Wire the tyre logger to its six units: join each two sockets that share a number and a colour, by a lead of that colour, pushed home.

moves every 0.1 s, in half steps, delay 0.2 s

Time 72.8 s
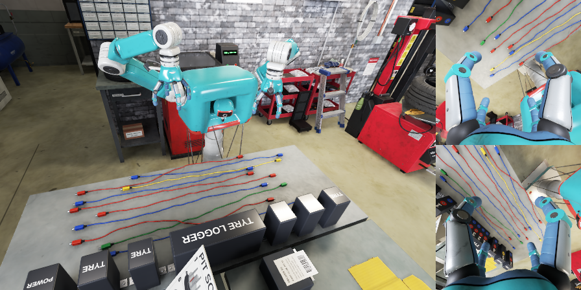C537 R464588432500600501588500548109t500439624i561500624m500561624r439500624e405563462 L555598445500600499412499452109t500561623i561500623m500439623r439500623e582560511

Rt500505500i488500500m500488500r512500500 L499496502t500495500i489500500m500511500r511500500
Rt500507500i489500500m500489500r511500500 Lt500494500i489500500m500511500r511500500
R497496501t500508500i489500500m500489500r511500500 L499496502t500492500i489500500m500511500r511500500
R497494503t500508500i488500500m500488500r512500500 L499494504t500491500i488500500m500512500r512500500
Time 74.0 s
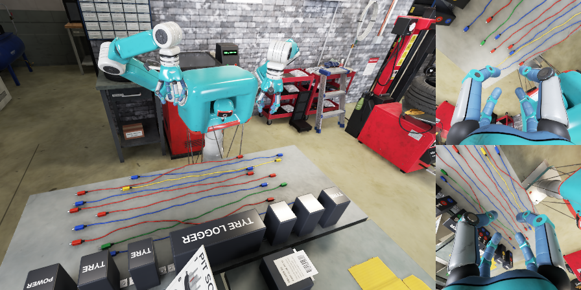C537 R464588432500600501588500548044t500469623i526500624m500526624r474500624e405563462 L555598445500600499412499452044t500530624i526500624m500474624r474500624e582560511

Rt500517494i480500490m500480490r520500490 Lt500483494i481500490m500519490r519500490 B500500473
R496496505t500503501i503500501m500503501r497500501 Lt500497501i503500501m500497501r497500501 B500499466
Rt500497502 L497496501t500503502 B500498460
Rt500493503 Lt500507503m500487505 B500497453
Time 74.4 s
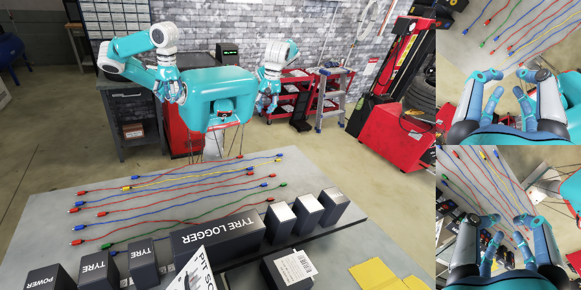C537 R460588434500600501589500545026t500478621i517500620m500517620r483500620e402563466 L552598443500600499411499455026t500522621i517500620m500483620r483500620e581560508

B500495446
R497498501 L497498501 B500494440
B500492436
B500490432
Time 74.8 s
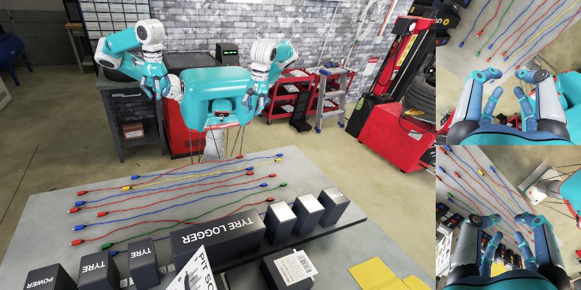C537 R446588442500600501595500532035t500475623i524500623m500524623r476500623e393563481 L538598439500600499405499468035t500524623i523500623m500476623r477500623e577560499

B501488428
R499498502 B501486425
L498498499 B501484424
B501482422
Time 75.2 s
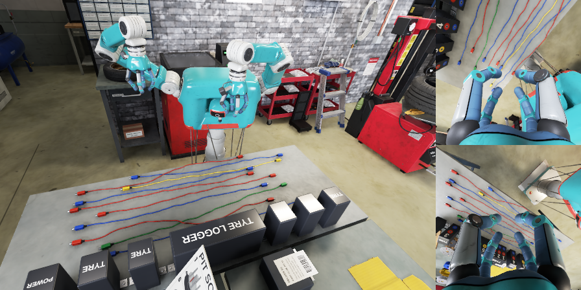C537 R428588457500600501599500512036t500475623i524500623m500524623r476500623e384563506 L518597435499600499401499488036t500524623i524500623m500475623r476500623e567560486

B501479419
B502477418
B504475415
B505472422
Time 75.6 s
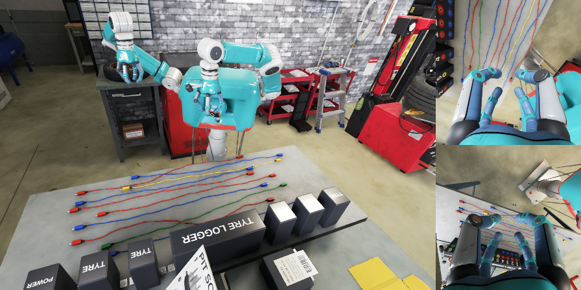C537 R412588478500600501599500489036t500475623i524500623m500524623r476500623e381564535 L494598435499600499401499511036t500524623i524500623m500475623r476500623e554560474

B505469434
B505467440
B504465441
R497498501 B503463446
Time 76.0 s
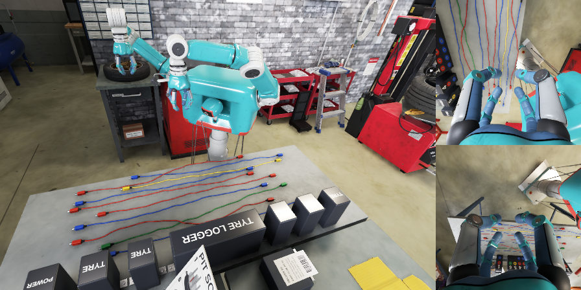C537 R399588505500600501593500463036t500475623i524500623m500524623r476500623e384564569 L466598442499600500407500537036t500524623i524500623m500475623r476500623e535560463

B503461449
B503459452
B503457463
R499500497 B502456472
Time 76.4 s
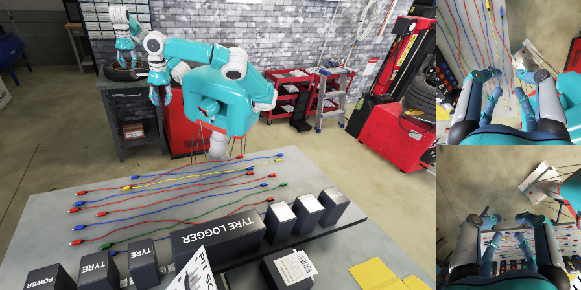C537 R394588527500600501583500444036t500475623i524500623m500524623r476500623e393563592 L447597451499600500417499556036t500524623i524500623m500475623r476500623e518560457

B501454478
B500452485
B499452483
B499451487
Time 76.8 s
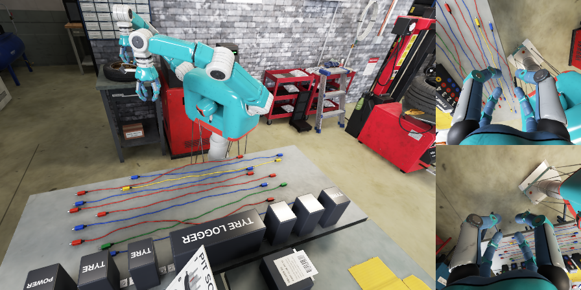C537 R392588540501600500575500434036t500475623i524500623m500524623r476500623e401563605 L435598458499600500425500566036t500524623i524500623m500475623r476500623e506560455

R501496503 B499450493
B500449499
L502498501 B506449505
R502498501 B517448511
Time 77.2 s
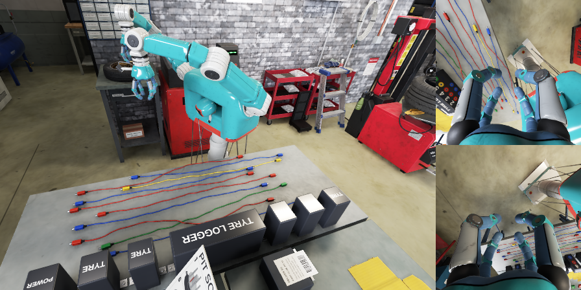C537 R393588545501600500571500430036t500475623i524500623m500524623r476500623e404563610 L431598461499600500429499570036t500524623i524500623m500475623r476500623e502560454

B528449518
B538450521
L498500493 B547451521
B554452521
